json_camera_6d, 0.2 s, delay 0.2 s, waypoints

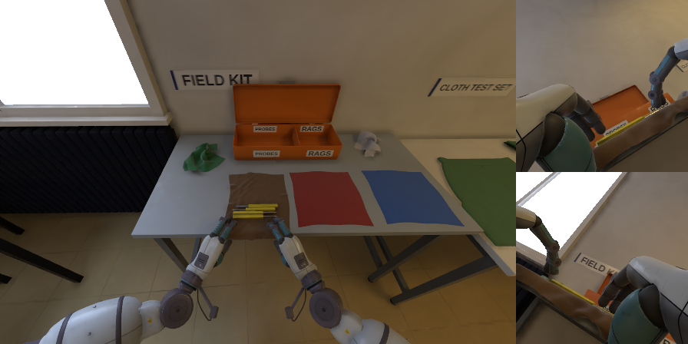R 62 228 675, -37 -18 91, -22 -93 -28, 63, tips 21 17 153, 30 99 155, 6 100 155. L -101 224 672, 36 -20 91, -20 94 29, 64, tips 21 -17 154, 30 -102 155, 6 -101 154. Base. Head 0 45. Camera 1448, 0 -71 -71
{"right": {"position": [0.062, 0.228, 0.675], "rotation": [-0.901, 0.309, -0.305, -0.224, -0.933, -0.281], "gripper": 0.063, "thumb": [0.021, 0.017, 0.153], "index": [0.030, 0.099, 0.155], "middle": [0.006, 0.100, 0.155]}, "left": {"position": [-0.101, 0.224, 0.672], "rotation": [0.909, 0.290, -0.299, -0.204, 0.935, 0.289], "gripper": 0.064, "thumb": [0.021, -0.017, 0.154], "index": [0.030, -0.102, 0.155], "middle": [0.006, -0.101, 0.154]}, "base": [0.000, 0.000, 0.000], "head": [0.001, 0.786]}

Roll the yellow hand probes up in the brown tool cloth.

{"right": {"position": [0.062, 0.230, 0.668], "rotation": [-0.901, 0.309, -0.305, -0.225, -0.933, -0.281], "gripper": 0.050, "thumb": [0.021, 0.022, 0.153], "index": [0.030, 0.092, 0.155], "middle": [0.006, 0.092, 0.155]}, "left": {"position": [-0.103, 0.225, 0.665], "rotation": [0.905, 0.297, -0.304, -0.210, 0.935, 0.288], "gripper": 0.052, "thumb": [0.021, -0.021, 0.154], "index": [0.030, -0.093, 0.155], "middle": [0.006, -0.092, 0.154]}, "base": [0.000, 0.000, 0.000], "head": [0.001, 0.786]}
